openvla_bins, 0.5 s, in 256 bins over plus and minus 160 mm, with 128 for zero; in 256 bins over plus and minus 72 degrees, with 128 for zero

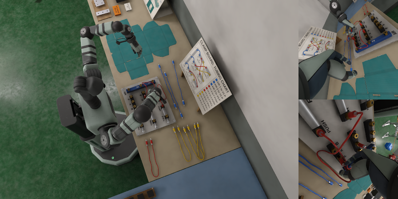R 60 -62 1623, 50 -32 81, -77 27 58, 10, tips 13 21 105, 13 52 104, 6 36 62, -8 34 55. L -88 -324 1622, 3 34 94, -72 -64 25, 13, tips 13 -22 104, 13 -58 105, 6 -37 62, -8 -33 56. Base. Camera 2408, -4 -34 -94

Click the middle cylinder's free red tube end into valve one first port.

125 130 136 128 128 128 49 128 128 128 128 133 129 128 128 128 128 128 128 128 128 128 128 128 128 39 128 128 128 128 128 128 128 128 128 128 128 128 128 128 128
